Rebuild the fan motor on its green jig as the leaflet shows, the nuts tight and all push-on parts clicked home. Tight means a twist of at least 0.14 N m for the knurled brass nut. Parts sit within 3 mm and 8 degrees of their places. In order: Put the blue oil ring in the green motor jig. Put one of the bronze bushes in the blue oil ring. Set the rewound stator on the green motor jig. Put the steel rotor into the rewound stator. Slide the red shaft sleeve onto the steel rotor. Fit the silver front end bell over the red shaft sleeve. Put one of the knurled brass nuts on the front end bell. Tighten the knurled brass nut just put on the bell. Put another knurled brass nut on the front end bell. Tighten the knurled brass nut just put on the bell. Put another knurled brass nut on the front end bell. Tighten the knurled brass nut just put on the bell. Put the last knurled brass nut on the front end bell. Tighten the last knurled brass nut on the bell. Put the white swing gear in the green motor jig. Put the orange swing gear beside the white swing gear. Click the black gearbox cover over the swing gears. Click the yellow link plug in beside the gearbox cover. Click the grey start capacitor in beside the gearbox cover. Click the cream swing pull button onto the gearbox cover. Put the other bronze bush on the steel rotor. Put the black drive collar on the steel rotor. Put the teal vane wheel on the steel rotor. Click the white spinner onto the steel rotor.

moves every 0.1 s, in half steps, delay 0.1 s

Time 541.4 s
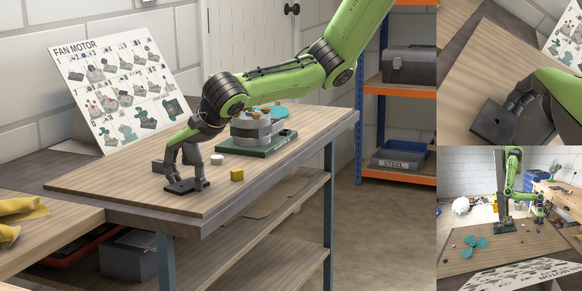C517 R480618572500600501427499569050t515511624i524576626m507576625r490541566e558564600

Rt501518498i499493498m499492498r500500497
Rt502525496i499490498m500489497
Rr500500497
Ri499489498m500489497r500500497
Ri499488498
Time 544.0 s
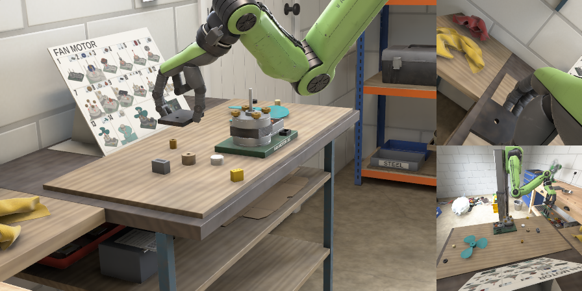C517 R481575547496600503410495544047t515513624i524575625m507575625r490542556e544564587

B499500482
B499500474
B499500467
B498500460
B498500454
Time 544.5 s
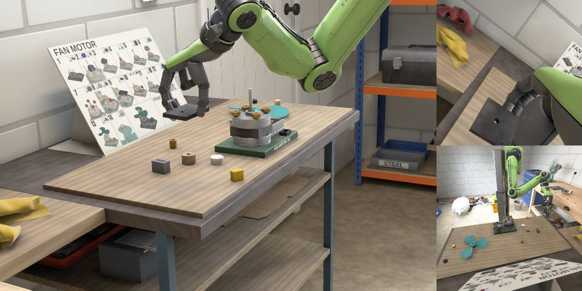C517 R483576560496600503414495552047t515513624i524575625m507575625r490542556e549564593

B497500447
R502500502 B497500441
B497500436
B497500432
B496500428
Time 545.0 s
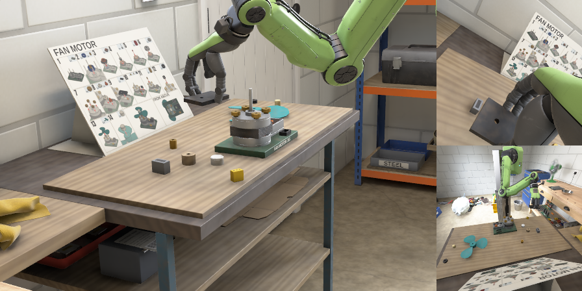C517 R493576590497600504427495568047t515513624i524575625m507575625r490542556e564564608

B496500423
R502498500 B496500419
B496500417
B496500416
B496500414
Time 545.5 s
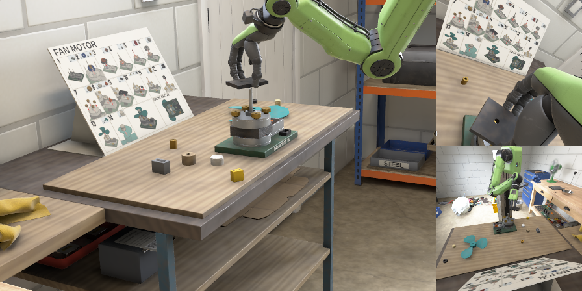C517 R520576630498600505453495588047t515513624i524575625m507575625r490542556e595564625

B496500413
B495500413
B495500414
B496500415
B496500417
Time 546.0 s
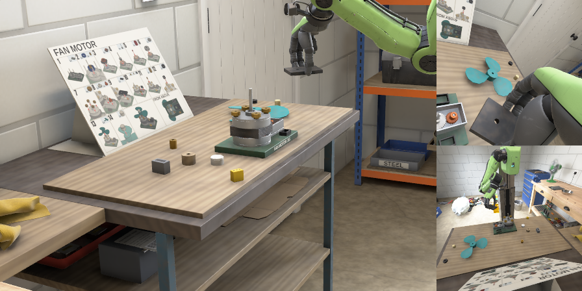C517 R554576656500600505479495598047t515513624i524575625m507575625r490542556e621564631

B496500419
B496500422
B496500426
B496500431
B497500437
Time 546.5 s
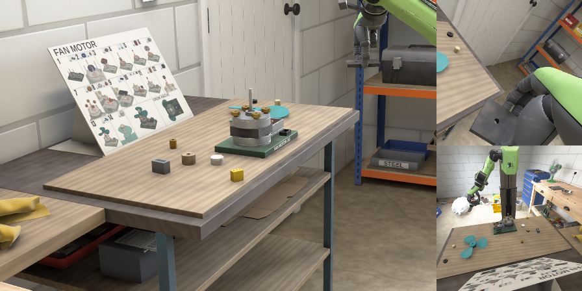C517 R597576673501600505510495599047t515513624i524575625m507575625r490542556e657564627

B497500443
B497500448
B498500454
B498500461
R498500500 B498500468
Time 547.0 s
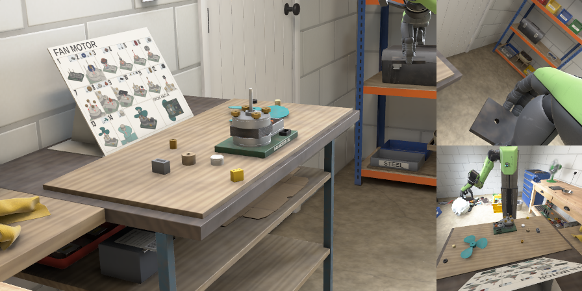C517 R625576677502600505528495596047t515513624i524575625m507575625r490542556e675564621

B498500475
R498498500 B499500482
R498498500 B500500490
hold
hold
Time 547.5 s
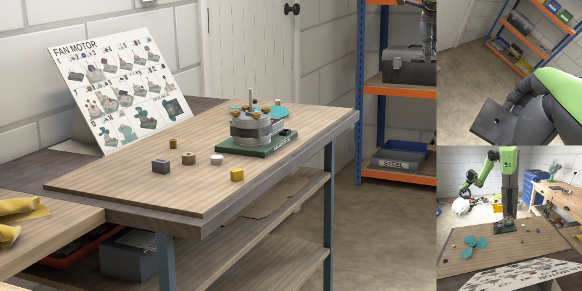C517 R633575677502600504534495594047t515513624i524575625m507575625r490542556e680564618

hold
hold
R477502494500486500500
R453504493498470502500
R437506490498464502500
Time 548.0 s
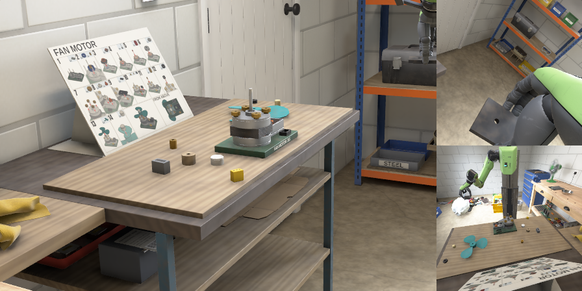C517 R630576676502600504527496596047t515513624i524575625m507575625r490542556e679565617

R435506488500464502500
R433508488500464502500
R431508487500464502500
R427508487500464502500
R423508486500464502500
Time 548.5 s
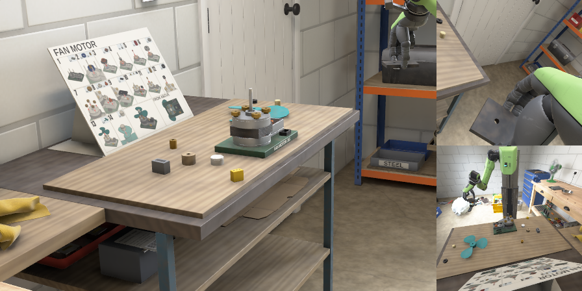C517 R611578673499600503491497600047t515513624i524575625m507575625r490542556e664572612

R419508486500464500500
R417510485500464500500
R413510485500464500500
R409510484500464502500
R403510483500464500500
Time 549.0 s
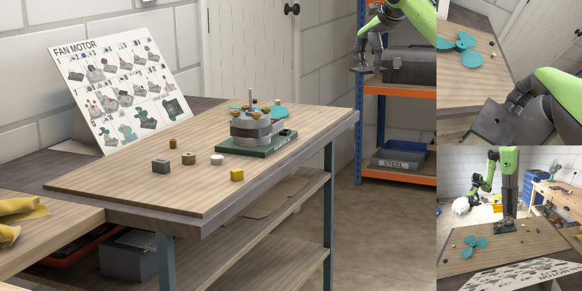C517 R591580670498600502461497592047t515513624i524575625m507575625r490542556e649574607

R401512483500464500500t503523496r500501500
R396510482500464500500
R394510480500464500500
R390512479500466500500
R388512481500466500500
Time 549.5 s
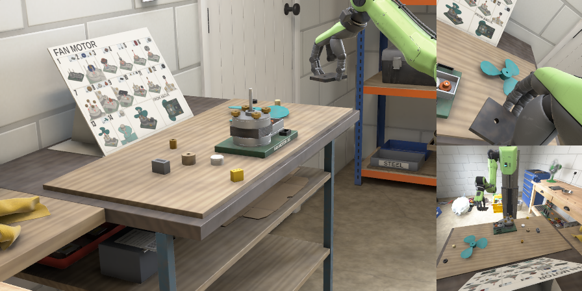C517 R564583666498600501433498574046t516513624i524575625m507575625r490543556e628572603

R388512481500468500500
R392512479500470500500
R404512481500476500500
R417512485500480500500
R441518489500486500500
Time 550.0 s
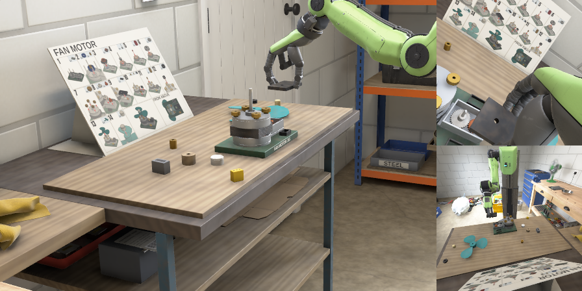C517 R535587661499600500415499552046t516513624i524575625m507575625r490543556e607561603

R465522493500492500500
R484516496
Rt500523496
hold
hold
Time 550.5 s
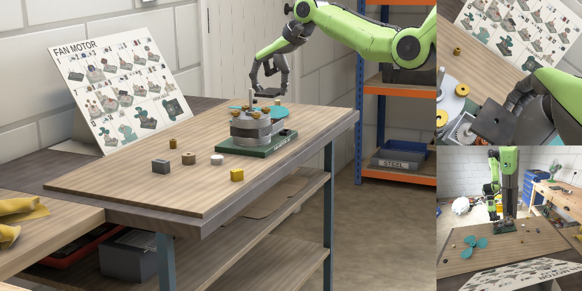C517 R530590660499600500413500549046t515513624i524575625m507575625r490543556e605559603

R493518491500496500500
R485536481500494500500
R487546482
R491542491500498500500
R497534495
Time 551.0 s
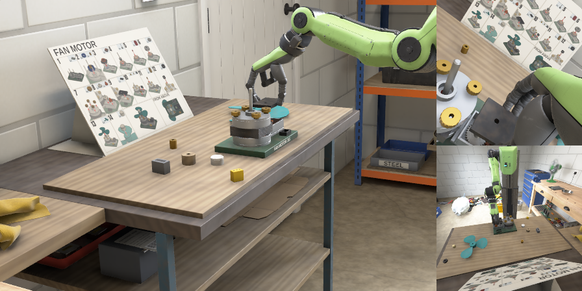C517 R528597657500600500412500547046t515513624i524575625m507575625r490543556e604559601

R498522498
R500512500
hold
R500500500
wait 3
R500500500500502502500
